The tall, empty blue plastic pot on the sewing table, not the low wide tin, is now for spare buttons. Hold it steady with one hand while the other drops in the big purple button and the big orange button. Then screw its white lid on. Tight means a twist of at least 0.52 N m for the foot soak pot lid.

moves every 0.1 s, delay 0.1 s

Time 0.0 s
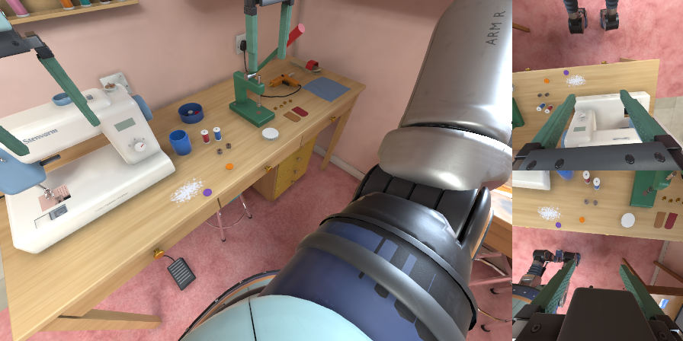C551 R505552366500600501573499568080e563505327 L427551306500600500426500432080e414504237

hold
R500503500 L500503500
R500510500e500509500 L500510500e500509500
R500518500e500518500 L500518500e500518500
R500521500e500522500 L500521500e500522500
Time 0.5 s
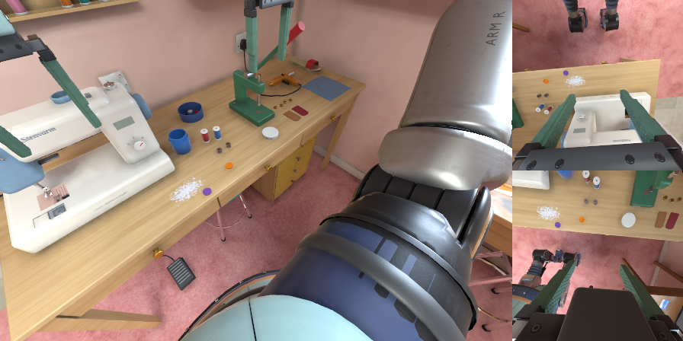C551 R505552366500600501573499568080e563504327 L427552306500600500426500432080e413503237

R500519500e499521500 L500519500e501521500
R500512500e499514500 L500513500e501515500
hold
L500500500
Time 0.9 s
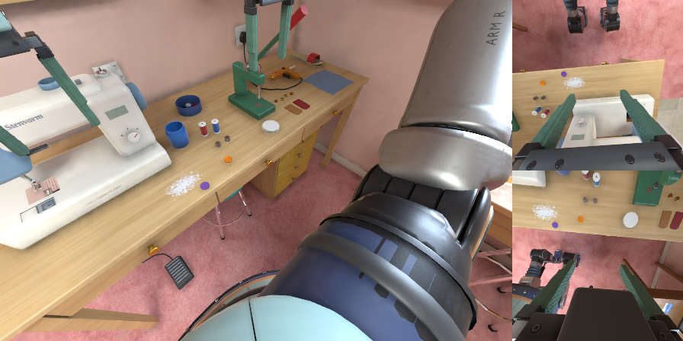C551 R505551366500600501573499568080e563505326 L427551306500600500426500432080e414504236

hold
hold
R503514500502501504500 L495512500502496497500
R504527499505501508500 L491524500504491493500
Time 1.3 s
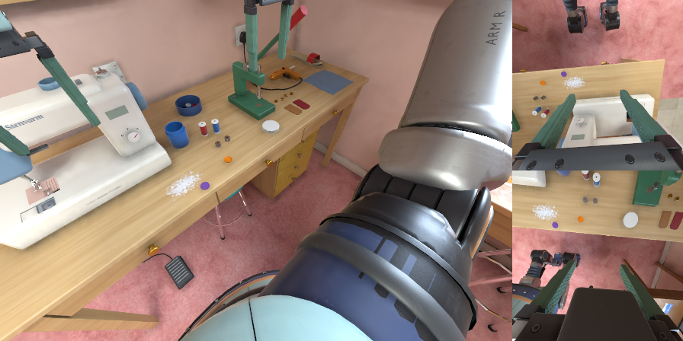C551 R505552366500600501573499568080e563505326 L427552306501600500427501432080e414504237

R502535501508503515500 L488531500505486489500
R499539503511506521500 L486534500507481485500
R494536503511505523500 L487533500507480484500
R486530504509501522500 L488529500505483485500
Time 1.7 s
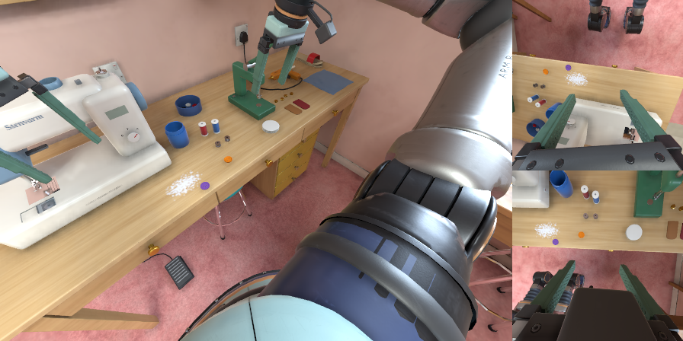C551 R505568367475596515576509564080e580521326 L422566306518598511447519417080e402511230

R483527506508499521500 L489526500504484485500e480518483
R479527507507497521500e503587498 L488527500503484484500
R466530510509492524500e494585493 L485533499503481480500
R452533514511489526500 L482540499502478475500
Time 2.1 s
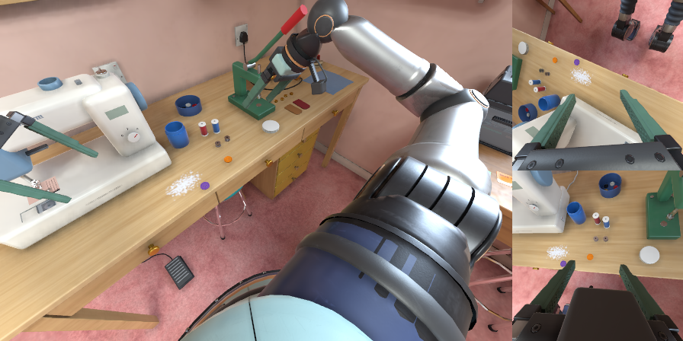C551 R496579369444579525567526569080e588556326 L416578306536590523476533409080e391520222

R447532516509489522500e483546496 L482542499500477472500
R445528516506491516500e472534506 L483541500499478471500
R447523515504493507500e457531514 L484538501498482473500
R450519513503494500500e450525517 L486535501497485475500
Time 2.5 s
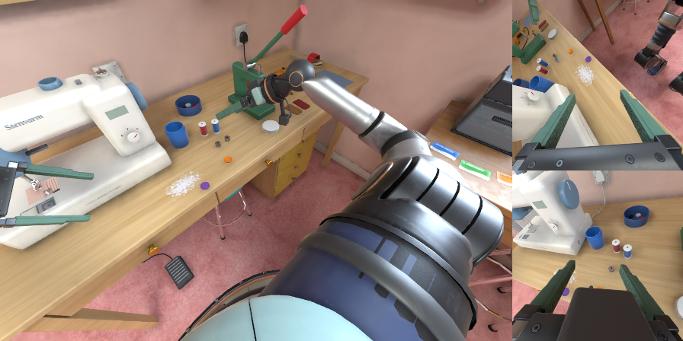C551 R473591376421557523547533582080e580579325 L409596306560570539522532408080e383539213

R449516514504494494500e440518519 L490536502496486473500
R446514516506493489500e431506521 L492539504495486471500
R443513518509490485500e426492521 L495537506495489474500
R445512520512488482500 L499529507496493481500
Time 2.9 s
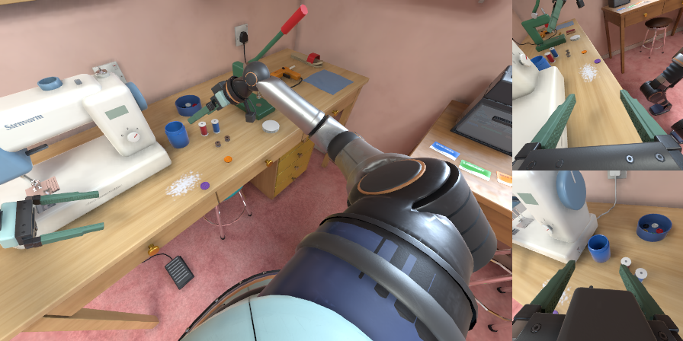C551 R450597382425563519540522589080e554587334 L405612307575545548550510414080e383559214

R455512518511490484500 L501518505498496489500
R470513513508493490500 L500508502
R486511508505496495500
R496506505
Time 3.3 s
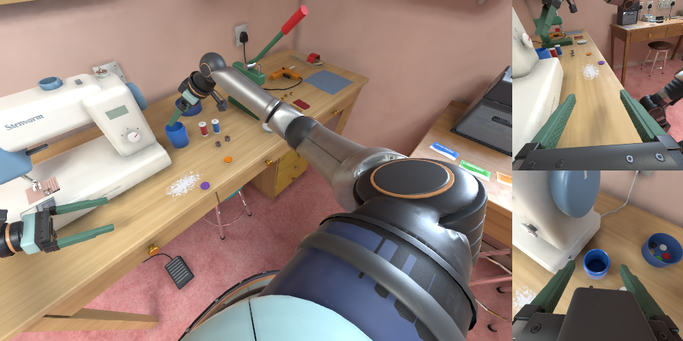C551 R432602389435574519529501596080e527580339 L405618309578535551555500416080e387569219

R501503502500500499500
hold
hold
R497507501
